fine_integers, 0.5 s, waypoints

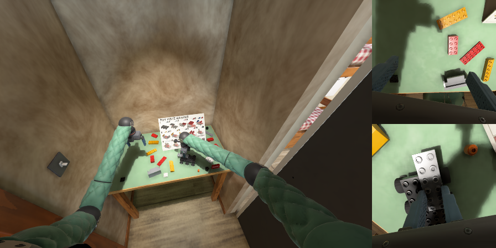R 793 92 50, 0 1 -100, 100 -10 0, 25. L 730 444 211, 5 -6 -100, 10 -99 7, 110. Base. Head 6 39. Camera 150 13 920, 77 8 -63, 11 -99 0
79321,9159,5030,-23201,-21058,-72,2455,73009,44413,21076,30732,1538,689,11000,0,0,0,1063,6783

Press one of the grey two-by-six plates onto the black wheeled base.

79322,9127,4958,-23217,-21065,-50,123,75593,42223,19581,24664,8728,2647,11000,-3,0,1,1063,6783
